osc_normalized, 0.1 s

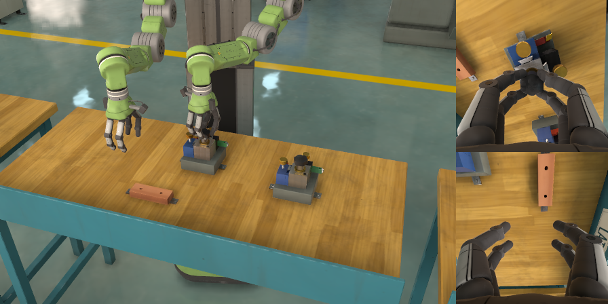R 506 -239 170, 0 0 -100, 96 -28 0, 69, tips 18 -42 147, 18 43 147, -18 43 147, -18 -43 147. L 395 -13 130, 0 0 -100, -80 61 0, 15, tips 20 15 145, 18 -16 146, -18 -15 145, -18 15 145. Base. Camera 1732 171 991, -82 -7 -57, -7 100 -2

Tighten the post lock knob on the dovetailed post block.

[0.000, 0.002, 0.001, 0.000, 0.000, 0.000, -0.10, 0.000, 0.000, 0.000, 0.000, 0.000, 0.000, 0.000, 0.000, 0.000, 0.000, 0.000, 0.000, 0.000, 0.000, 0.000, -0.002, -0.004, -0.311, 0.99, 0.000, 0.000, 0.000, 0.000, 0.007, -0.007, 0.000, 0.000, -0.006, 0.000, -0.007, 0.000, 0.000, 0.000, 0.000]
